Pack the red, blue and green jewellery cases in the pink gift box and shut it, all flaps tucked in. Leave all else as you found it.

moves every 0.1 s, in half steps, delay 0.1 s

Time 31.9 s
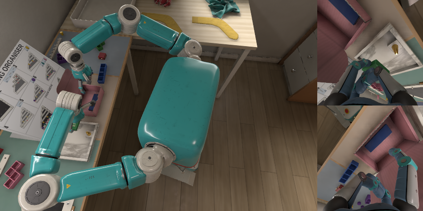C563 R409680378493600502401493515000t500523581i561500623m500497598r439500623e469624423 L403684327467594505593534487000t500477580i506500623m500506596r447500623e418636252

R505496616503504514500 L507500611
R504498614503504514500e549496576 L505500603
R502496615503502514500e551494568 L505500584
R504494614506502515500 L505500559
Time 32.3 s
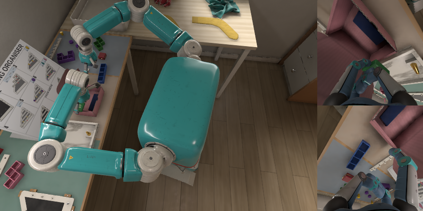C563 R409680406481598505403480517000t500523581i561500623m500497598r439500623e482622445 L404685353466594504593534487000t500477580i506500623m500506596r447500623e416637281

R503496613506502515500 L502498529
R503500613503502514500 L500496509
R504512601502502512500
R503526583503502510500
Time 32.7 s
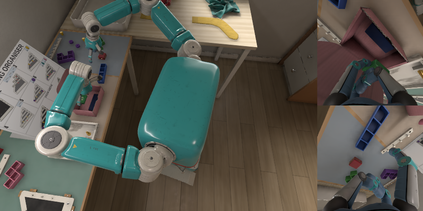C563 R409680428471595508406470517000t500523581i561500623m500497598r439500623e490624454 L405685359466594504593535487000t500477580i506500623m500506596r447500623e417637285

R502540549503502505500e515518519
R502544515e501514506
R502528499
hold
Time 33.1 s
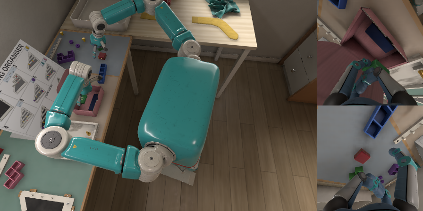C563 R409689440467594510408466518000t500523581i561500623m500497598r439500623e494628459 L404685359466594505593535487000t500477580i506500623m500506596r447500623e417637284

R502498499
hold
Ri493500500m500493499
Ri484500502m500493490
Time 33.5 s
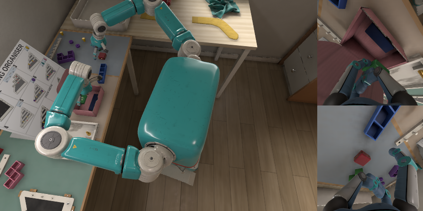C563 R409689440467594510408466518000t500523581i561500623m500497598r439500623e494628459 L405685359466594505593535487000t500477580i506500623m500506596r447500623e417637284

hold
Ri487500501m500493489
Ri488500501m500493490
Ri488500501
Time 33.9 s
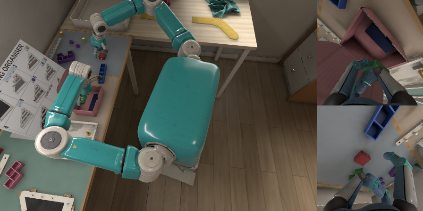C563 R409689440467594510408466518000t500523581i545500625m500496598r439500623e494628459 L405685359466594505593535487000t500477580i506500623m500506596r447500623e417637284

Ri489500501
Ri489500500m500493490
Ri488500499
Ri488500499m500493490
